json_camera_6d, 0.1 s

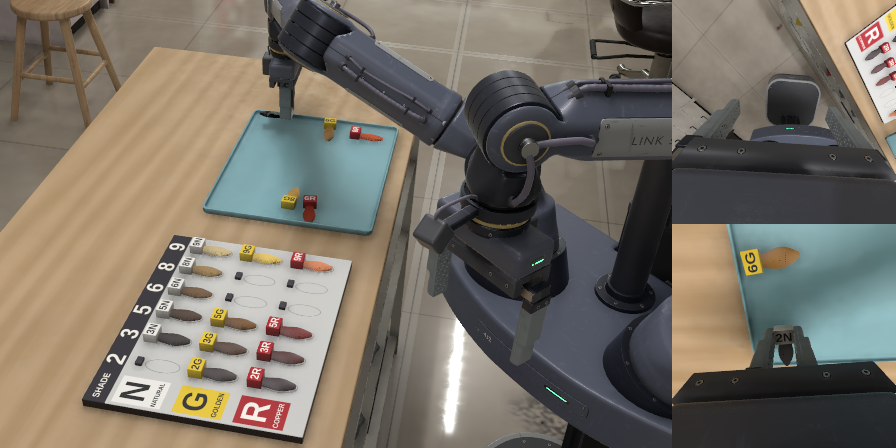R -96 -226 1738, -3 80 60, -15 59 -80, 23. L 142 92 885, -3 80 59, -59 -49 64, 110. Camera 1748, 3 -80 -59
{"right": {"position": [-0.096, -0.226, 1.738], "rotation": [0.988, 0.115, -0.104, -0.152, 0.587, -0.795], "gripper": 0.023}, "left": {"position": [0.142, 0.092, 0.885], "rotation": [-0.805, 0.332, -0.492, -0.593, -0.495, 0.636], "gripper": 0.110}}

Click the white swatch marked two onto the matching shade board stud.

{"right": {"position": [-0.104, -0.220, 1.700], "rotation": [0.999, 0.022, 0.033, 0.013, 0.596, -0.803], "gripper": 0.000}, "left": {"position": [0.142, 0.092, 0.884], "rotation": [-0.805, 0.332, -0.492, -0.593, -0.495, 0.635], "gripper": 0.110}}
